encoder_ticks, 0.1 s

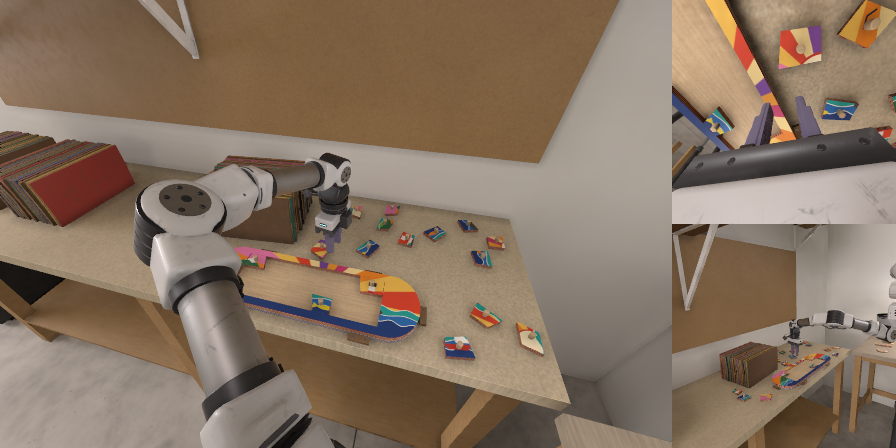R joints -52 109 109 84 68 74 -101, 809 129 83, 0 0 -100, 97 -25 0, 32. Torso joints 684. Base. Head 11 39. Camera 254 16 607, 77 15 -63, 19 -98 0
1457,3290,3288,3002,2827,2892,898,32,684,0,0,2048,2172,2490

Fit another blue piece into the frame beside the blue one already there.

1566,3263,3301,2924,2830,2901,862,32,684,0,0,2048,2172,2490
